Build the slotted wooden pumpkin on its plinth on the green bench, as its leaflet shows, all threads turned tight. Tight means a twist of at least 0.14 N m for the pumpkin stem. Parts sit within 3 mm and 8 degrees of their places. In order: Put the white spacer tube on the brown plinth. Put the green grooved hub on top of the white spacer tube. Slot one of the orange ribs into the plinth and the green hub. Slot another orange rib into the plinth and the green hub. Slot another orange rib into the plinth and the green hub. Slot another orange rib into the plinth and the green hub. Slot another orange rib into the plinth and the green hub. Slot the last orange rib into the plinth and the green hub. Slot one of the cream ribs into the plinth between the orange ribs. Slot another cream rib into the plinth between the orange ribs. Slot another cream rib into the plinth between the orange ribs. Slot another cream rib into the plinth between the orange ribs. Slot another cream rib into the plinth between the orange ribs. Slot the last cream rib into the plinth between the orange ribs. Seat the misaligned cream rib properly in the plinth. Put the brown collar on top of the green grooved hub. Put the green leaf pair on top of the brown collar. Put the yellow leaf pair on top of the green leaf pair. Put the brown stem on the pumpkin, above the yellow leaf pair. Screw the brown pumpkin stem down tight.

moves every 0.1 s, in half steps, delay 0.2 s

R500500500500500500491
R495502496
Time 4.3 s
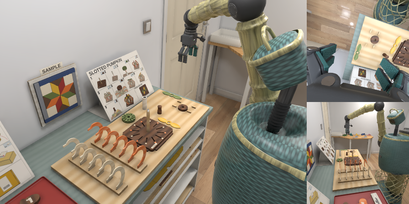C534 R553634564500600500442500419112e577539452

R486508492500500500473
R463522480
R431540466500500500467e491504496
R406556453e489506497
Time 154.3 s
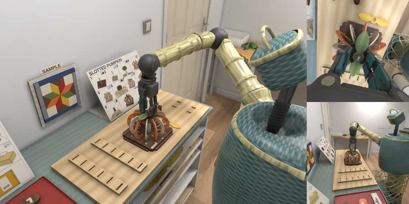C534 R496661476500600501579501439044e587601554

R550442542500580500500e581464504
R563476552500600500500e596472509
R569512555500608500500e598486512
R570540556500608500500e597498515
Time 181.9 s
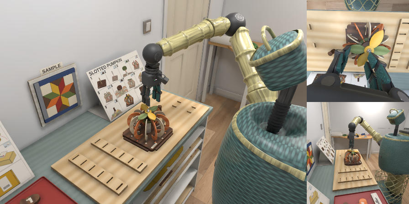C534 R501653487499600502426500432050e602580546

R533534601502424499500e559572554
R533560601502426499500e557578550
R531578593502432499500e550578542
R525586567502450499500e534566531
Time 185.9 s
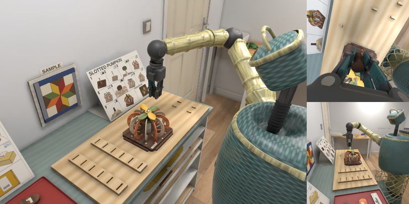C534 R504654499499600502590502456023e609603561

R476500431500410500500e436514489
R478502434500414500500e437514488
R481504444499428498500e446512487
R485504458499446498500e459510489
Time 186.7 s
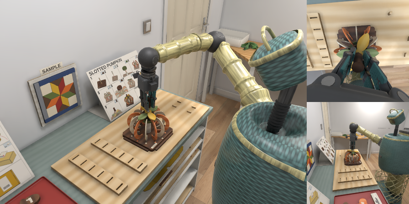C534 R496655476500600502583499556023e585606556

R500502500500500500500
hold
hold
hold
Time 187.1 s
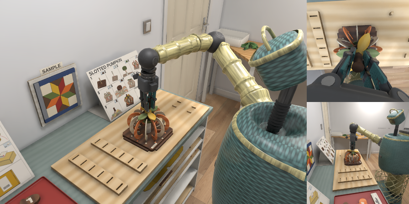C534 R496656476500600502582499557023e584607556

R501502497
hold
R503506498
R503510498498500501500
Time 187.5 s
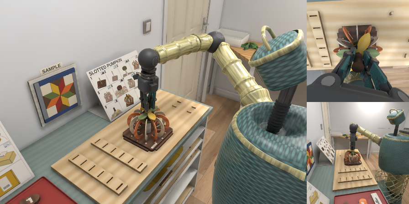C534 R496656476500600502582499557023e584607556

R502512499
R499512498
R499514498
R499518498
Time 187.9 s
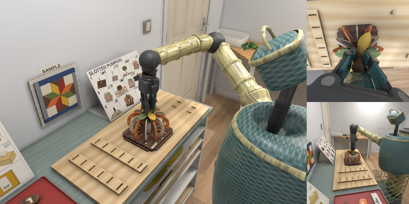C534 R497658475499600501582500557023e585608557

R499520498
hold
R498518501
hold
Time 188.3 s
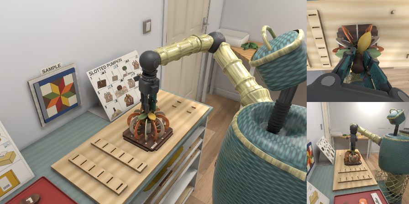C534 R497658475499600502582500557023e585607557

hold
hold
R501504495500522500500e499496498
R502504496500550500500
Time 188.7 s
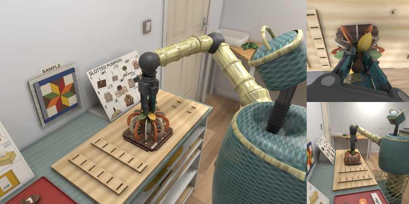C534 R496660476499600501582500557023e585608557

R501504495500576500500e508472490
R501504495500596500500e509468488
R502504496498604501500e513464486
R501504497499606503500e514460485
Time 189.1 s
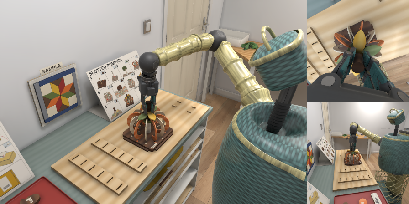C534 R496660476499600502599500517023e586605556

R501504497500608500500e512458481
R501504497500606500500e511458480
R500504496500606500500e513458479
R500502496498606501500e512456477
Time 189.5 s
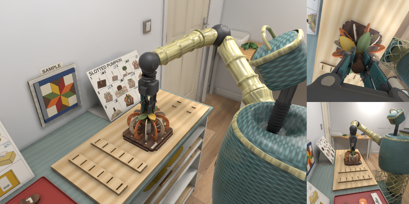C534 R496660476499600501580501440023e589596552

R500502496499608503500e513454474
R500502496500608500500
R501502497500608500500e513452467
R501502497500610500500
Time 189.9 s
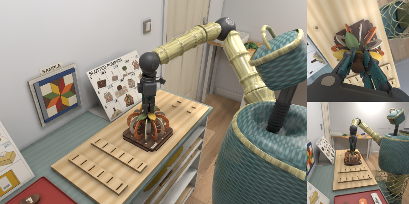C534 R496660476499600501512501401023e592587547

R500502496498610501500e512448461
R500502496501612502500e511448459
R501502497501612502500
R501502497499612503500e513442446
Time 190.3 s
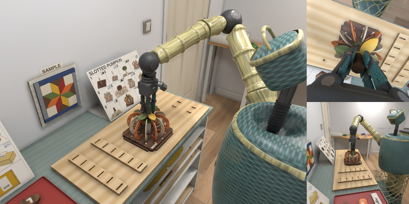C534 R496660476500600501435501424023e594575539

R501502497498612501500e512444445
R501502497498612501500e509442437
R501502497501598502500e508448438
R501502497501576502500
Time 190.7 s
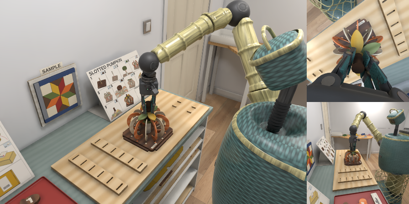C534 R496660476499600501400499499023e597563528

R501502497501548502513
R501502497500522500500
hold
hold
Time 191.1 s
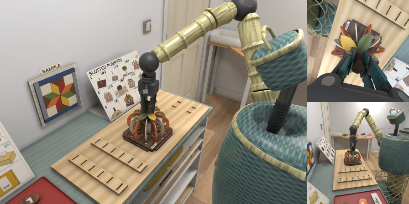C534 R496660476499600501411499546023e598554517

hold
R501500497
hold
hold
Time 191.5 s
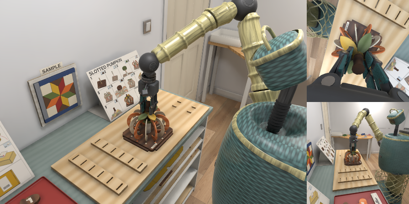C534 R497661475499600501412499547036e598554516

hold
hold
R500500500502476499500e498516520
R500500500502448499500
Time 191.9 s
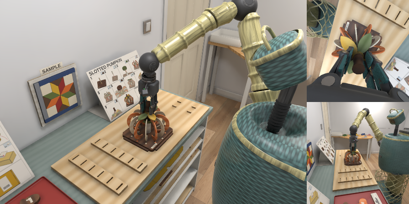C534 R497660475499600501412499547036e598554516

R498502501500420500500e493544555
R499500498500400500500e491556568
R500500500502390499500
R500500500501388497500e488560558
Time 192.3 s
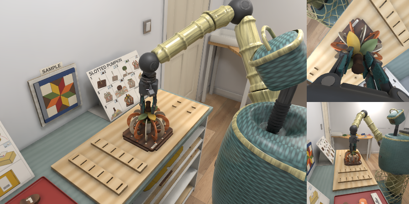C534 R496660475499600502400499502036e598559524

R501500497501388497500
R500502500499388498500e485558550
R500500500500392500500e486558548
R500502500502392499500
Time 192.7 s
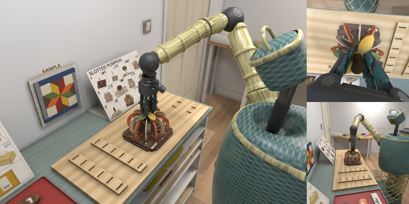C534 R497660475499600502433501426036e595572536

R500502500502392499500e487550533
R499500498501394497500e484552532
R500500500501394497500
R499500498500394500500e487546526
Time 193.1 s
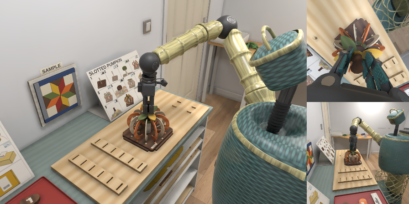C534 R497660475499600502509502400036e593584545

R501500497500394500500e486550527
R500502500502394499500
R500500500502394499500e485542518
R501498497502394499500
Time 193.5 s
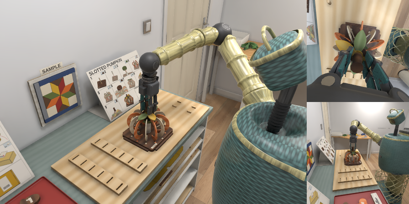C534 R497660475499600501579502439036e589594551

R500500500501394497500e485544518
R500500500501394497500
R497502499500394500500e486544515
R499500498500396500500
